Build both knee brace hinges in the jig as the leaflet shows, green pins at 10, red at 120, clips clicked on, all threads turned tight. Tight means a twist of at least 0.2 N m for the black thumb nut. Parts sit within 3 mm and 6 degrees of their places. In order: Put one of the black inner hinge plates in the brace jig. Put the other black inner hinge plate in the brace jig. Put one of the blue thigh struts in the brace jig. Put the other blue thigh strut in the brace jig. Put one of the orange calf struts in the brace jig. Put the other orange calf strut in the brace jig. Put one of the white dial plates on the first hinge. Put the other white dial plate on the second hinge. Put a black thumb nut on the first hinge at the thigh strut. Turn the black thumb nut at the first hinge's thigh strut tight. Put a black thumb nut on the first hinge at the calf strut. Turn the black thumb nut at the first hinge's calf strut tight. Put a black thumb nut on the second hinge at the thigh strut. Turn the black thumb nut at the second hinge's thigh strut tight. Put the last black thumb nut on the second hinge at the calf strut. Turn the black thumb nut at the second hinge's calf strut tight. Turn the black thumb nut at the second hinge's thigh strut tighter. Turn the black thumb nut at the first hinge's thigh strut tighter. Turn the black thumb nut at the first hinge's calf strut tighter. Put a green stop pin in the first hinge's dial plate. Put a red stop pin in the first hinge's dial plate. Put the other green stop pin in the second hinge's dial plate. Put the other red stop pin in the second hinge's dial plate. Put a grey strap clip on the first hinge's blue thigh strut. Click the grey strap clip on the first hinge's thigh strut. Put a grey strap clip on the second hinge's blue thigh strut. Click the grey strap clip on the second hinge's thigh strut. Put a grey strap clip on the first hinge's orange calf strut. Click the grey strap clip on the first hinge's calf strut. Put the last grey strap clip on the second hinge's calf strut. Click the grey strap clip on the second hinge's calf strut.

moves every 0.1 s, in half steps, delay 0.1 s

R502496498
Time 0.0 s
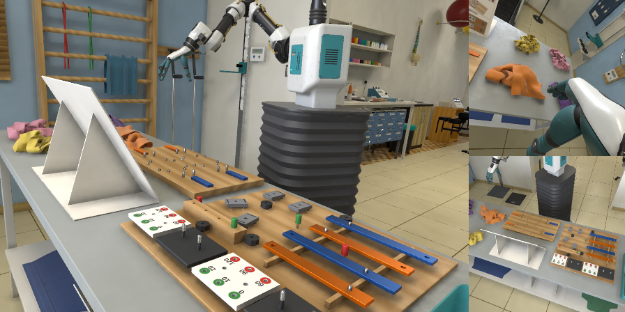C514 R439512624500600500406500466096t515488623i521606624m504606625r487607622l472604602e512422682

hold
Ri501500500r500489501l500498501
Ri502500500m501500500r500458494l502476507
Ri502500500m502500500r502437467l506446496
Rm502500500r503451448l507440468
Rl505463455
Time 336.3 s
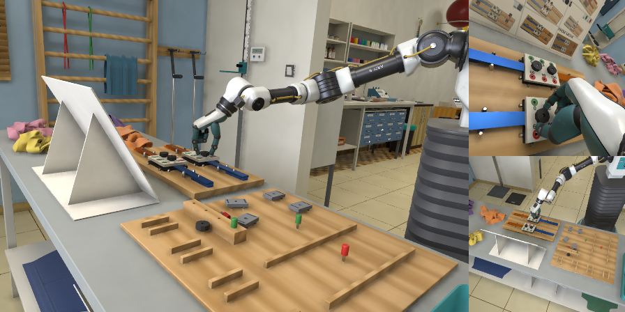C514 R481564518500600500401500484016t515524625i516567626m507544569r490542562l478541556e581508551

Rt486505500i514495500
Rt487507500i512493500
Rt495509499i505492499
Rt504511499i497490498
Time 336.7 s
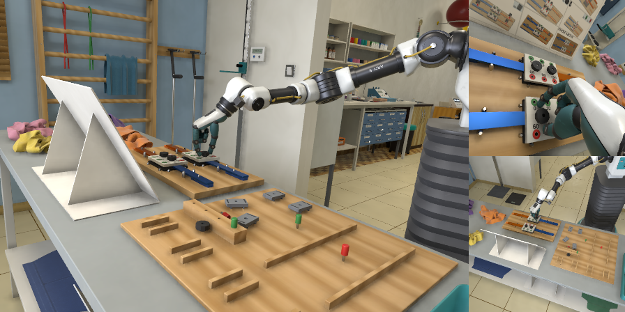C514 R481564518500600500401500484007t499531625i531561626m507544569r490542562l478541556e581508551

Rt510513499i493487497
Rt511507500i494490498
Ri494491497
Rt510507498
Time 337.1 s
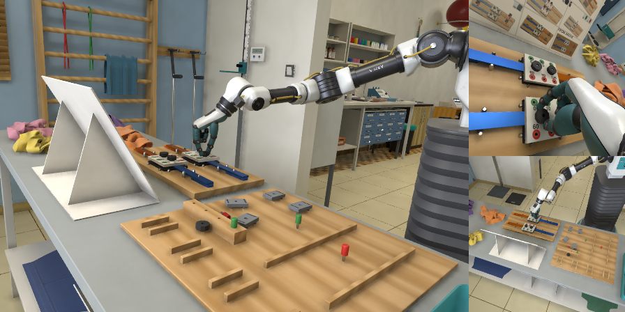C514 R481564518500600500401500484002t502534625i528558626m507544569r490542562l478541556e581508551

Rt511507498i494491496
Rt512508498i494491496
Rt512509497i494491496
Rt512511497i494490496
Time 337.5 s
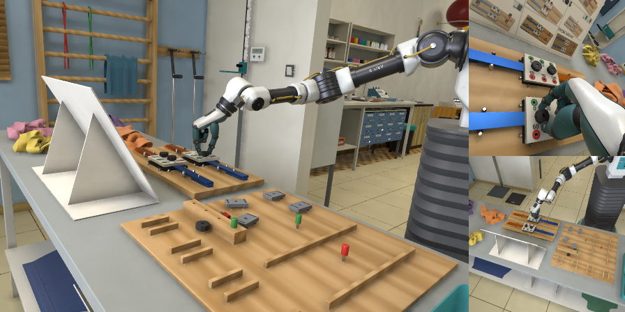C514 R481564518500600500401500484007t506530625i524561626m507544569r490542562l478541556e581508551

Rt511512496i495489496
Rt510513496
Rt504500500i497501500
Rt502498500i498504500
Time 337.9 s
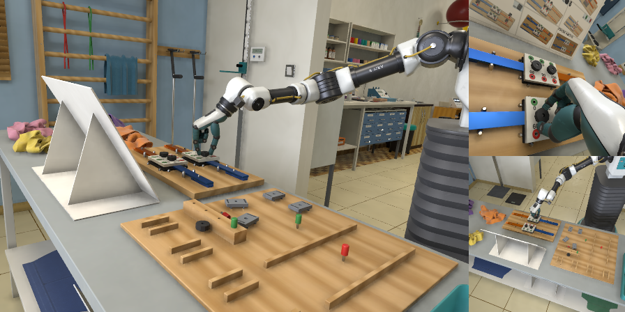C514 R481564518500600500401500484011t514528625i517563626m507544569r490542562l478541556e581508551

Rt502496500i499505500
Rt499497499i502504499
Rt492500500i507501500
Rt486504500i512497500
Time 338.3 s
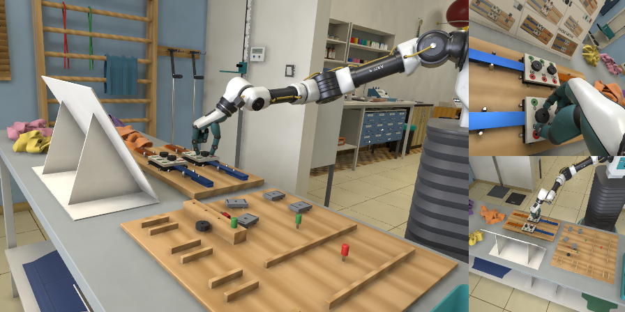C514 R481564518500600500401500484017t514524624i517568626m507544569r490542562l478541556e581508551

Rt486507500i513493500
Rt492508499i508492499
Rt501510500i500491499
Rt508512499i495488498
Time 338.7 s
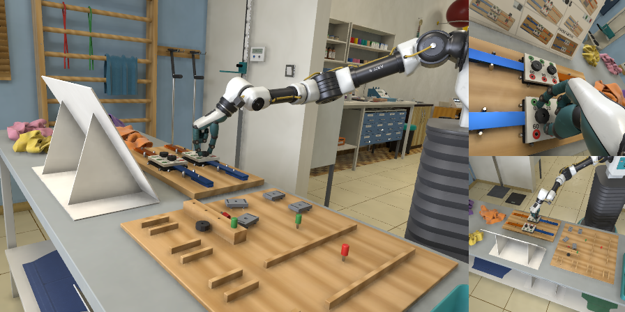C514 R481564518500600500401500484006t499531624i531560625m507544569r490542562l478541556e581508551

Rt510512499i493488497
Rt510507499i494491497
Rt510507499
Rt511507498i494491496
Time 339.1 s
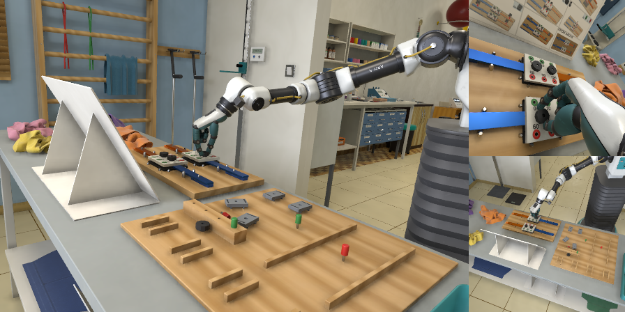C514 R481564518500600500401500484003t503533625i527558626m507544569r490542562l478541556e581508551

Rt512508498i494491496
Rt512509497i494491496
Rt512510497i494490496
Rt512512496
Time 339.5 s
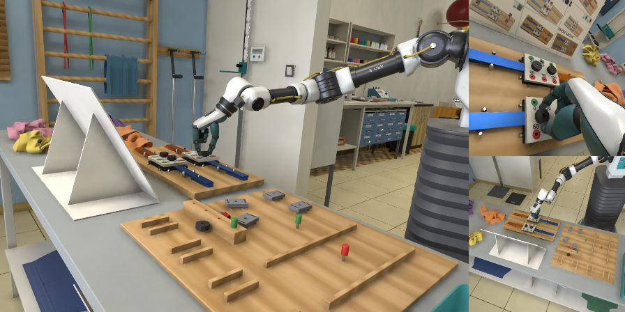C514 R481564518500600500401500484008t507530625i522561626m507544569r490542562l478541556e581508551

Rt511513496i496489496
hold
Rt503499500i498502500
Rt501496500i500505500
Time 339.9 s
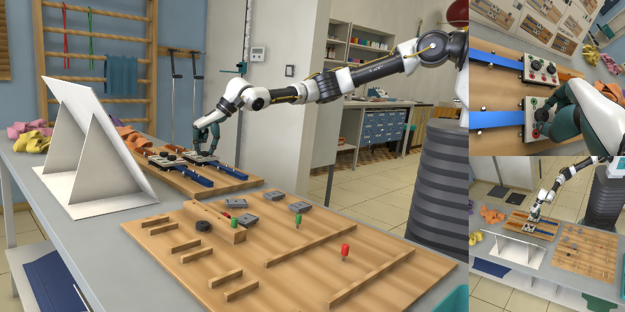C514 R481564518500600500401500484011t515528624i515563626m507544569r490542562l478541556e581508551

Rt500496500i501505500
R504496499t495498500i505502500
Rt489502500i511498500
Rt485506500i513494500
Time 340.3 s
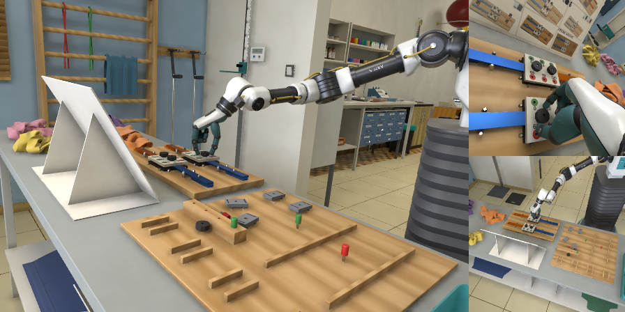C514 R481564518500600500401500484017t512524625i519568626m507544569r490542562l478541556e581508551

Rt489508500i510493500
Rt497509499i503492499
Rt506511499i497489498
Rt510513498i493487496
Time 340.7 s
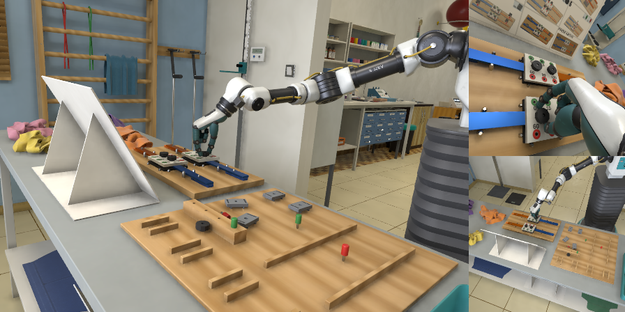C514 R481564518500600500401500484004t500533624i530559626m507544569r490542562l478541556e581508551

Rt511507500i494490497
Ri494490497
Rt511507499i494490496
Rt511507498i493490496
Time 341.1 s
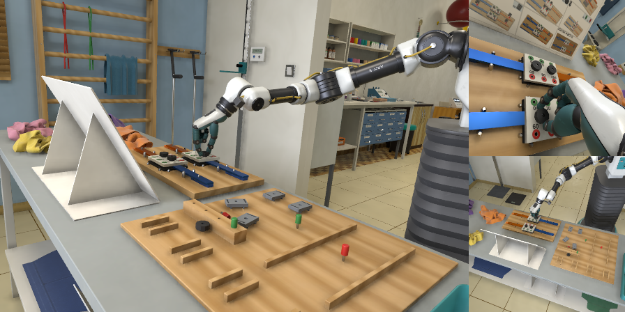C514 R481564518500600500401500484003t503534625i528559626m507544569r490542562l478541556e581508551

Rt512508497
Rt512509497i494489496
Rt512511497i495489496
Rt511512497i495488496
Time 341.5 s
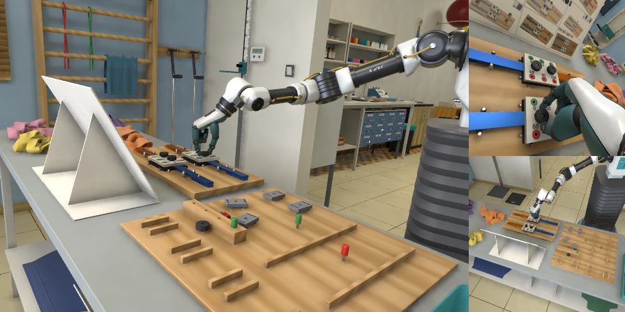C514 R481564518500600500401500484009t508530624i521562626m507544569r490542562l478541556e581508551

Rt510513497
Rt505499499i497501499
Rt503496499i499504499
Rt502495500i499505500
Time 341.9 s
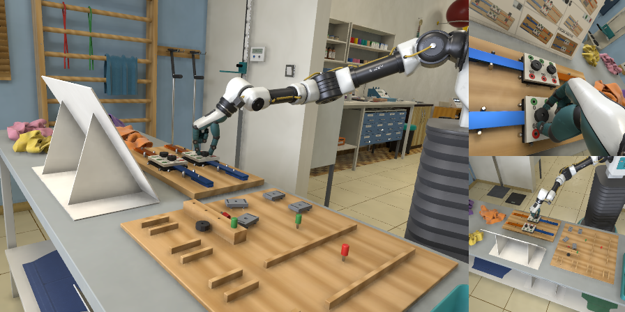C514 R481564518500600500401500484012t513527624i515564626m507544569r490542562l478541556e581508551

Rt498497500i503503500
Rt491500500i509500500
R504496501t486505500i513495500
Rt487507500i513493500
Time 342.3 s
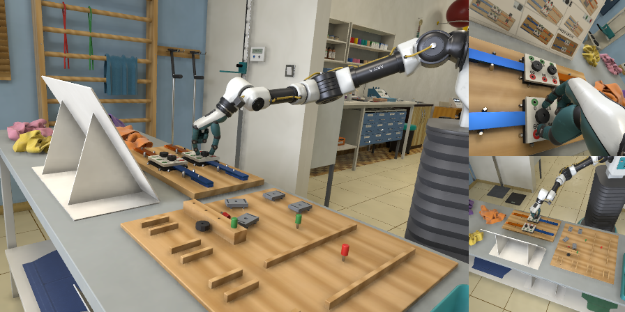C514 R481564518500600500401500484017t508524624i522567626m507544569r490542562l478541556e581508551

Rt494508500i506492500
Rt503510499i499490498
Rt508512499i493488497
Rt509512498i493488496
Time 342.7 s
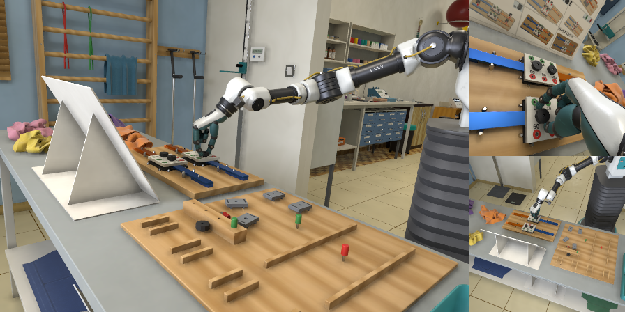C514 R481564518500600500401500484003t501534624i530558626m507544569r490542562l478541556e581508551

Rt510507500i494490497
Rt511507499i494491496
Rt512507499
Rt512508498i494490496
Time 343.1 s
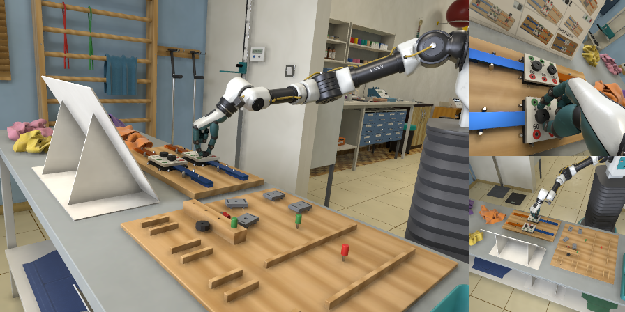C514 R481564518500600500401500484005t504532625i527560626m507544569r490542562l478541556e581508551

Rt512510497i494490496
Rt511511496i494489496
Rt510512496i494489496
Rt509513496
